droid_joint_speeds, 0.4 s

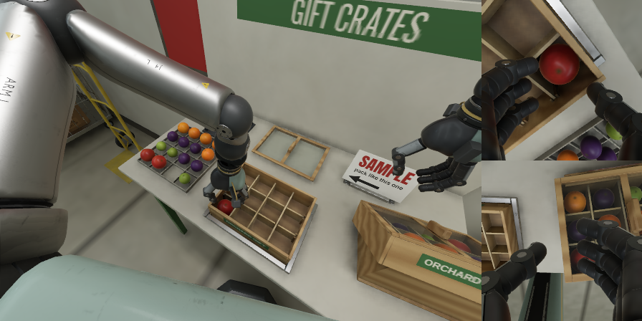R joints 150 51 -133 119 -81 34 -108, 438 -311 276, -1 0 -100, -26 -97 0, 30, tips 0 -24 144, 23 23 146, 0 23 146, -23 23 146. L joints 116 22 -118 125 -68 14 122, 389 116 101, -5 12 -99, -38 92 13, 55, tips 0 35 145, 23 -31 146, 0 -38 147, -23 -31 146. Torso joints 736. Base. Camera 130 14 608, 63 13 -77, 20 -98 0

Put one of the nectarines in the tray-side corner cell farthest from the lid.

[-0.01, 0.00, 0.00, 0.00, 0.00, 0.00, 0.00, 0.76, 0.000, 0.000, 0.000, 0.000, 0.000, 0.000, 0.000, 0.000, 0.000, 0.000, 0.000, 0.000, 0.20, 0.48, -0.25, 0.05, -0.04, -0.09, -0.37, 0.50, 0.000, 0.004, 0.000, 0.000, -0.005, 0.000, 0.000, 0.004, -0.001, 0.000, -0.005, 0.001, 0.002, 0.000, -0.001, -0.001]
